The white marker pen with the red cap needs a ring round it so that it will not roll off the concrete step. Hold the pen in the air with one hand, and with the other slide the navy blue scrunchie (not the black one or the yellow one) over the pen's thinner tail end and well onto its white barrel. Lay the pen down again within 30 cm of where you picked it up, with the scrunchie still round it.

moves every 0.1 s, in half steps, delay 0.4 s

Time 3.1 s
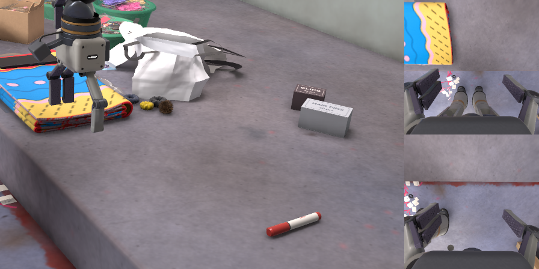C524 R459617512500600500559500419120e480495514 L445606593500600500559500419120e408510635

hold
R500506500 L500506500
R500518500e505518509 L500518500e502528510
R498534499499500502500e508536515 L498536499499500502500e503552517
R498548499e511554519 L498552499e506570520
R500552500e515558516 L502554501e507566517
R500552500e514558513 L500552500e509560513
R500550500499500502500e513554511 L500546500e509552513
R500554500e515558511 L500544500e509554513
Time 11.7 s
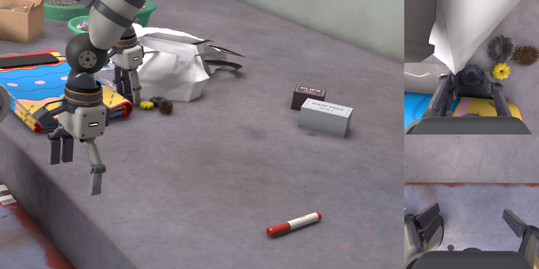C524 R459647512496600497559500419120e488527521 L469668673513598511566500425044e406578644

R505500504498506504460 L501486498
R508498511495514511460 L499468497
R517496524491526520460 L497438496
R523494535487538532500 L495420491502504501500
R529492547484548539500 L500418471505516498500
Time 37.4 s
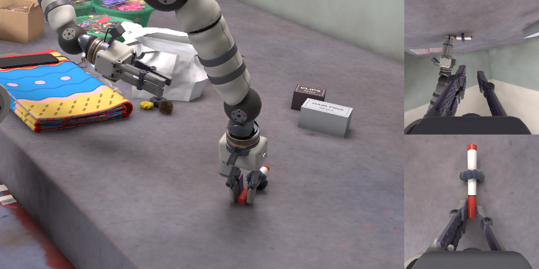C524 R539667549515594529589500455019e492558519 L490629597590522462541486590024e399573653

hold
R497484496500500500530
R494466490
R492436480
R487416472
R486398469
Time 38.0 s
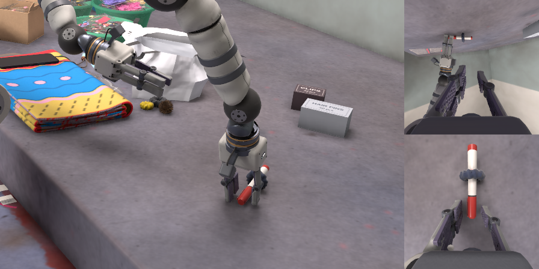C524 R539667549515594529589500455040e492558519 L490629597590522462541486590024e399573653

R484398468e487400476
R487420476
R491446482
R495474491
hold
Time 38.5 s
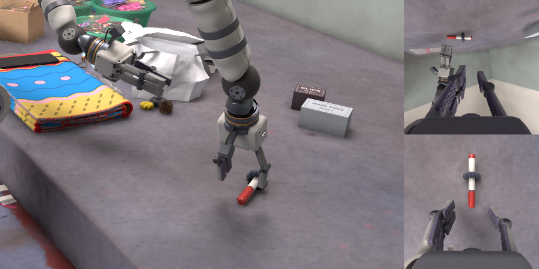C524 R537652544515594530589499455070e492542513 L490629597590522462541486590024e399574653

hold
hold
hold
hold
hold
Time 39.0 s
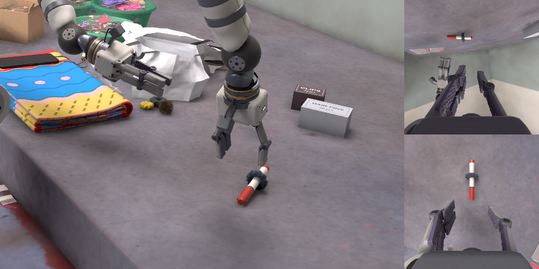C524 R535640540515594529589500455070e489530511 L490629597590522462541486590024e399573653

hold
hold
hold
hold
hold
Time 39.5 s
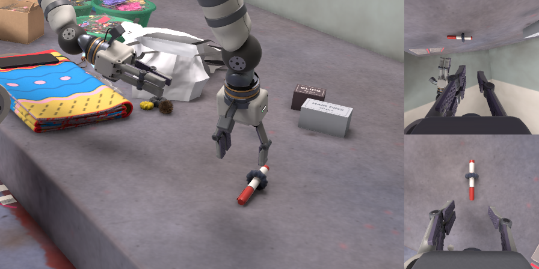C524 R535640540515594529589500455070e489530511 L490629597590522462541486590024e399573653

hold
hold
hold
hold
hold
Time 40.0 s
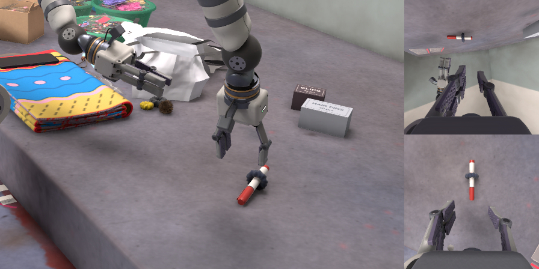C524 R535640540515594529589500455070e489530511 L490629597590522462541486590024e399573653

done
